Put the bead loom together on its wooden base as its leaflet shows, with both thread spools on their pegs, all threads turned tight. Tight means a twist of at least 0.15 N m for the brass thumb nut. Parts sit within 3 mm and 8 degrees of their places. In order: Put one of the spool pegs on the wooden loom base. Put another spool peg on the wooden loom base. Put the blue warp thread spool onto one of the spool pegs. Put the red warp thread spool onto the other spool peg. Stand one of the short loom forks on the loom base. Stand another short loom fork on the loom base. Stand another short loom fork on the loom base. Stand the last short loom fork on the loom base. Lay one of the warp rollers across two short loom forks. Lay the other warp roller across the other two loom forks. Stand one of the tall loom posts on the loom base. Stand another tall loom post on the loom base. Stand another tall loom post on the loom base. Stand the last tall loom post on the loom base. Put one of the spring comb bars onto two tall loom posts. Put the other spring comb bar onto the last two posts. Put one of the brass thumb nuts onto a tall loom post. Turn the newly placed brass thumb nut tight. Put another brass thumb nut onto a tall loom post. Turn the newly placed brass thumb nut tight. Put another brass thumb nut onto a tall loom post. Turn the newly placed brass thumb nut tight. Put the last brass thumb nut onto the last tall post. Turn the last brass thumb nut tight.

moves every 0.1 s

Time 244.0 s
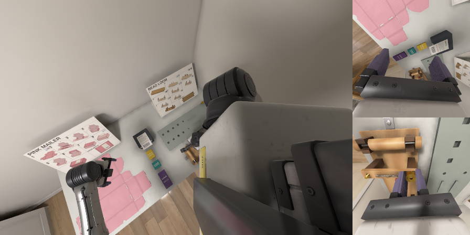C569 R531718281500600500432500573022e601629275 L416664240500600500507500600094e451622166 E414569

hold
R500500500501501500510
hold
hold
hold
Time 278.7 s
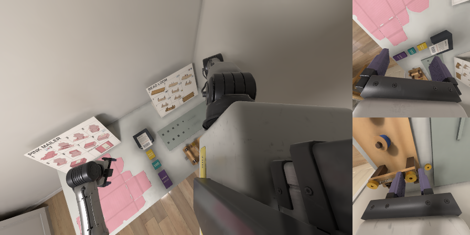C569 R576722311500600500443500582033e549622367 L417668239500600500507500600094e452626166 E414569

R500500499500443500467
R499500499500463500500
R500500500500485500500
hold
hold
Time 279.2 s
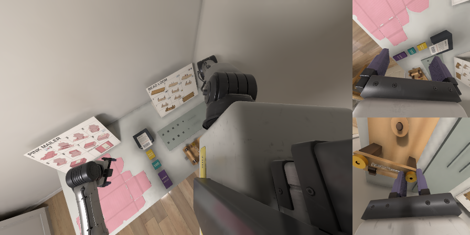C569 R575718312500600500408500539023e542621367 L416664240500600500507500600094e451622166 E414569

hold
R500500500500504500500
R500500500500524500500
R500500500500547500500
R500500500500559500500
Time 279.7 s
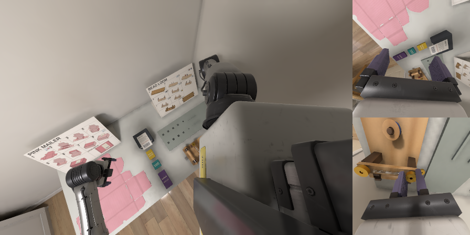C569 R575718312500600500425500567022e545620367 L416664240500600500507500600094e451622166 E414569

R500500500500561500500
R500500500500561500500
R500500500500562500500
R500500500500562500500
R500500500500561500500
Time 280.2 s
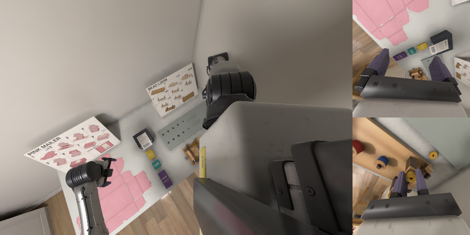C569 R575718312500600500525500597022e555616368 L416664240500600500507500600094e451622166 E414569

R500500501500561500500e514494499
R500500501500562500500
R500500501500561500500
R500500501500561499500
R500500501500561499500
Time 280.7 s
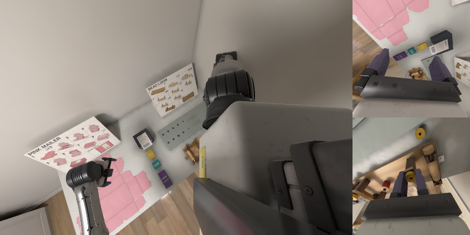C569 R576722310500600499597500523022e565617366 L417668239500600500507500600094e452626166 E414569

R500500501501562499500
R500500501501562500500
R501500501501561500500
R501500501501561500500e520494493
R500500500500557500500
